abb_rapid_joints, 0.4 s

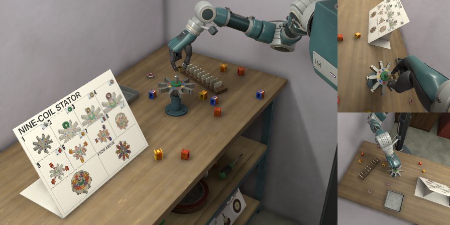R joints -25 46 44 112 65 -76 -16, 375 -478 987, 0 -1 -100, 100 9 0, 9, tips 15 29 124, 16 62 125, 7 45 63, -10 43 56, -22 42 51. Torso joints 784. Base. Camera 895 1049 1858, -25 -80 -55, -95 30 -1
MoveAbsJ [-24.5,46.4,44.0,111.6,64.7,-76.4,-16.1], vmax, fine, tool0;
g_MoveTo 9.1;
Set_thumb [15.4,29.4,123.9];
Set_index [15.8,62.3,124.9];
Set_middle [6.6,44.8,62.5];
Set_ring [-10.1,43.4,55.8];
Set_little [-21.9,41.9,50.8];
Set_torso [783.7];
Set_base [0.0,0.0,0.0];

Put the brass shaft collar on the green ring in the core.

MoveAbsJ [-21.9,47.2,39.2,110.0,62.8,-74.0,-14.7], vmax, fine, tool0;
g_MoveTo 0.0;
Set_thumb [16.4,39.0,122.0];
Set_index [17.1,52.2,122.0];
Set_middle [6.6,44.8,62.4];
Set_ring [-10.2,43.7,55.6];
Set_little [-21.5,41.9,50.7];
